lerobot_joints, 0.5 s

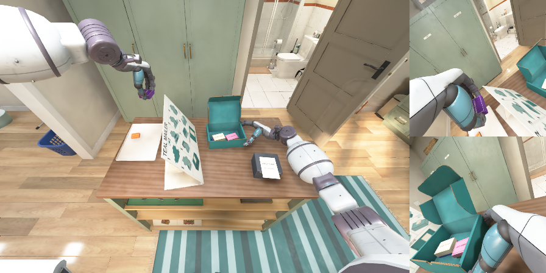R joints 32 35 -24 72 101 -49 -1, 741 -228 887, -7 86 -50, 100 8 -1, 119, tips 21 -21 147, 30 142 146, 6 141 148. L joints 119 59 -113 111 70 -56 52, 697 254 1206, 3 0 -100, -99 15 -3, 45, tips 21 -26 153, 30 -92 155, 5 -93 154. Torso joints 568. Base. Head 0 47. Camera 108 0 1547, 68 0 -73, 0 -100 0
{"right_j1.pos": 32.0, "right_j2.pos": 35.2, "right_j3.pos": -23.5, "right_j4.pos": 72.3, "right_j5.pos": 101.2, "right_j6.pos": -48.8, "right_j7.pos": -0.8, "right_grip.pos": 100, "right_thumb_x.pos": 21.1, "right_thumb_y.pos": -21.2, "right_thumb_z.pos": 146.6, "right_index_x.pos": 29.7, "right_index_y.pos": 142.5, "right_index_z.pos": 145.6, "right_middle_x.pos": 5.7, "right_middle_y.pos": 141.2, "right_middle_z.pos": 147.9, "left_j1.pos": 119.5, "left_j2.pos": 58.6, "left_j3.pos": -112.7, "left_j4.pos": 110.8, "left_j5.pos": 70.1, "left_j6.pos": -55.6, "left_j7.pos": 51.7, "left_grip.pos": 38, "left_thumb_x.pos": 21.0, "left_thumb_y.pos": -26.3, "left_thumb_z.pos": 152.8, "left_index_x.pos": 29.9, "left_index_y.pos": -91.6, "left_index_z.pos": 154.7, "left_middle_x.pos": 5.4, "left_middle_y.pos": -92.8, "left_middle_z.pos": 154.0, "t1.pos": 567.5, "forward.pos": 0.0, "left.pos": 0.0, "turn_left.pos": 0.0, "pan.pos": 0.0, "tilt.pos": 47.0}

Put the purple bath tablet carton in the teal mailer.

{"right_j1.pos": 32.2, "right_j2.pos": 35.3, "right_j3.pos": -23.6, "right_j4.pos": 72.6, "right_j5.pos": 101.0, "right_j6.pos": -48.7, "right_j7.pos": -0.4, "right_grip.pos": 100, "right_thumb_x.pos": 21.0, "right_thumb_y.pos": -12.3, "right_thumb_z.pos": 149.5, "right_index_x.pos": 29.7, "right_index_y.pos": 137.7, "right_index_z.pos": 147.7, "right_middle_x.pos": 4.9, "right_middle_y.pos": 136.8, "right_middle_z.pos": 148.5, "left_j1.pos": 118.8, "left_j2.pos": 44.9, "left_j3.pos": -111.5, "left_j4.pos": 114.7, "left_j5.pos": 62.7, "left_j6.pos": -67.3, "left_j7.pos": 79.9, "left_grip.pos": 26, "left_thumb_x.pos": 22.1, "left_thumb_y.pos": -37.1, "left_thumb_z.pos": 151.0, "left_index_x.pos": 29.7, "left_index_y.pos": -83.3, "left_index_z.pos": 153.5, "left_middle_x.pos": 5.5, "left_middle_y.pos": -90.4, "left_middle_z.pos": 153.4, "t1.pos": 566.4, "forward.pos": 0.0, "left.pos": -0.1, "turn_left.pos": 0.0, "pan.pos": 0.0, "tilt.pos": 47.0}
